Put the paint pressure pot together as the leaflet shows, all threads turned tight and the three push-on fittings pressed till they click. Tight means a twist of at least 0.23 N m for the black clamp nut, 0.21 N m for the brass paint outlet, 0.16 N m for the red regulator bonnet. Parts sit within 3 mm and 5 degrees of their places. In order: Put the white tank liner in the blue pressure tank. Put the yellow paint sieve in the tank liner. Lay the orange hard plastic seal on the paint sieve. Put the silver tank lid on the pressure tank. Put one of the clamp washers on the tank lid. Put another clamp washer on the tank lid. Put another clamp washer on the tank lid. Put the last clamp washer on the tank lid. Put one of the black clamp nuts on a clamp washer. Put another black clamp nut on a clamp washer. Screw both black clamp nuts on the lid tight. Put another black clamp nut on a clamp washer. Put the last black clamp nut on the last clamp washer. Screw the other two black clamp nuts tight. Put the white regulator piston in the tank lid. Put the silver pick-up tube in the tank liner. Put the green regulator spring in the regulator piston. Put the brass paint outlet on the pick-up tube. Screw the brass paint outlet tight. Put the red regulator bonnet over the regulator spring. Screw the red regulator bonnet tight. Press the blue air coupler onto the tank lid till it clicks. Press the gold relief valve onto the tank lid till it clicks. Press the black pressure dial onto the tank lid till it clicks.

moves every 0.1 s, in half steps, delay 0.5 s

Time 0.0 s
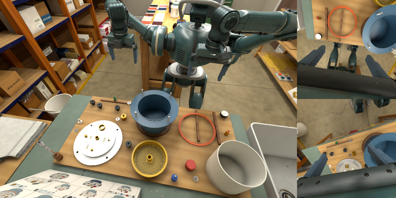C548 R465599406501600500597500475110e448556478 L553593366500600500403500525110e625550385

hold
R500496500 L500496500
R500486500e500486500 L500486500e500486500
R500472500e500472500 L500472500e500470500
R500462500e500462500 L500462500e500462500
R500452500e502456499 L500452500e498458501
R500448500e503454500 L500448500e498456501
R500456500e500458500 L500456500e500458500
R500458500e500458500 L500458500e500458500
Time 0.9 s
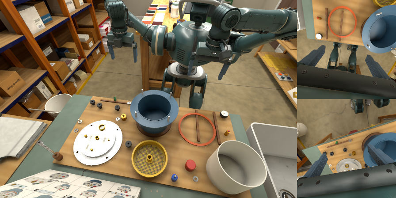C548 R465597406501600501597500475110e448555478 L553590366500600500403500525110e625549385

R500460500e500458500 L500460500e500458500
R500460500e500458500 L500460500e500458500
R500460500e500460500 L500460500e500460500
R500460500e500460500 L500460500e500460500
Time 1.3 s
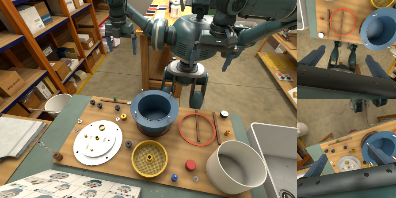C548 R465586406501600500597500475110e448546478 L553580366500600500403500525110e625540385

R500462500e500460500 L500462500e500460500
R500462500e500460500 L500462500e500460500
R500460500e500460500 L500460500e500460500
R500464500e498462501 L500464500e502462499
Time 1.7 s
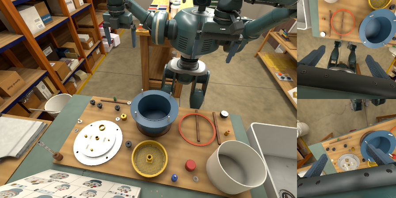C548 R465577406501600500597500475110e448536478 L553570366500600500403500525110e625531385

R500476500e496468501 L500476500e502466496
R500490500 L500490500
hold
hold
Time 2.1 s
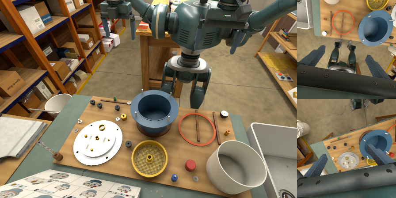C548 R465568406501600501597500475110e448527478 L553562366500600500403500525110e625522385

hold
hold
hold
B502497501
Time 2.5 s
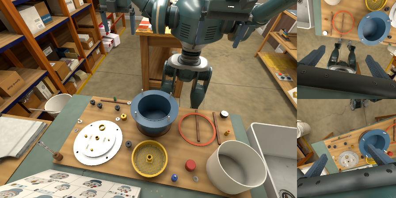C548 R465564406501600500597499475110e448521478 L553558366500600500403500525110e626515385

B506492502
B510487504
B514482505
B518476507
B521472508
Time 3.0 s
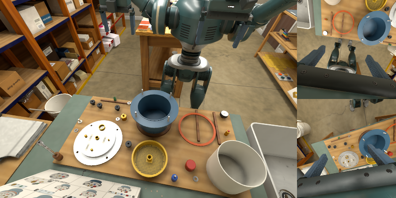C548 R465564406501600500597500475110e448521478 L553557366500600500403500525110e625515385

B523469509
B525467509
B526466510
B527466510
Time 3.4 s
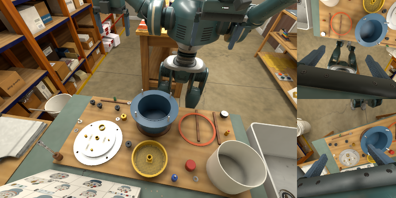C548 R459564402500600500597500476110e442521474 L547557362500600500403500523110e620515383

B526466510
B525467509
B523470509
B520474508
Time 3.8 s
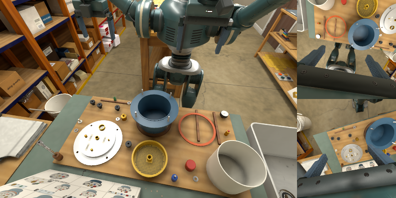C548 R444564392501600500598500479110e426521464 L534557355500600500402500521110e607515378

B517478507
B514482505
B510487503
B505492502
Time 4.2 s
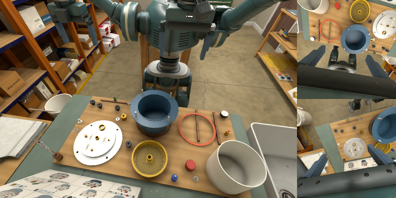C548 R429564381501600501598499482110e409521452 L520557346500600500402500518110e592515371

hold
hold
hold
hold
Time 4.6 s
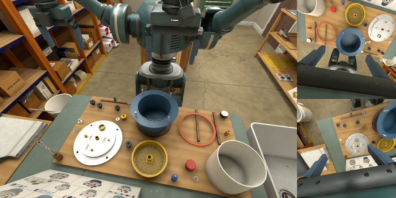C548 R420564373501600501599499484110e397521444 L511557341500600500401500516110e582515367

hold
hold
hold
hold
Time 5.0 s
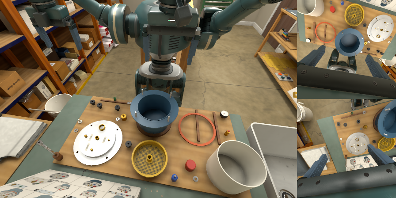C548 R419564373501600501599500484110e395521442 L511557341500600500401500516110e580515366

hold
hold
R497502500499502498500
R494506499499506498500
R492510499496510498500
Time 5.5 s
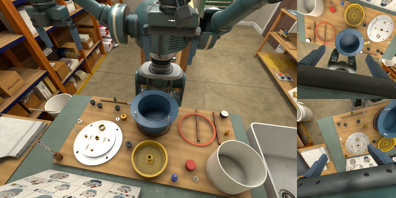C548 R419564373501600501599500484110e395521442 L511557340500600500401500516110e580515366

R489514498494512495500e493510515
R485518496493516493500e493512517
R482524496491520491500e490518520
R481530494491524487500e486526522
R481534491489526485500e485530523
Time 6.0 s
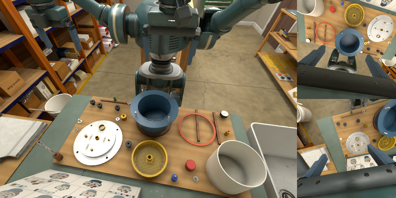C548 R418565372501600500598499481110e394522443 L511557340500600500401500516110e580515366

R483538490488528484500e483536524
R485544489489530481500e482540523
R489550485488532479500e482544520
R496552481489532478500e481548518
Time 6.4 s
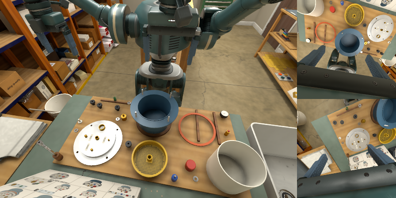C548 R415569372507599493594491468110e392525446 L511557340500600500401500516110e580515366

R504556478489532474500e482554516
R512558476489532471500e482558513
R525558472491530470500e482562506
R537556469493528466500e483566497
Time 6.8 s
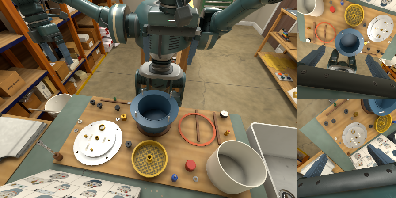C548 R411579369518597482582475449110e389533452 L511557340500600500401500516110e580515366

R547554466494524465500e486564488
R558550464497520465500e486566478
R565546461500518466500e487570465
R571540459505512467500e489576454
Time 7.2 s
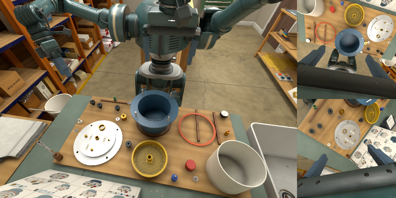C548 R414591364531590469561456434110e384545455 L510557340500600500401500516110e580515366

R574534459509502471500e493574436
R570526460513494481500e502560420
R570520460516488491500e507546407
R568516464517484500500e515532398
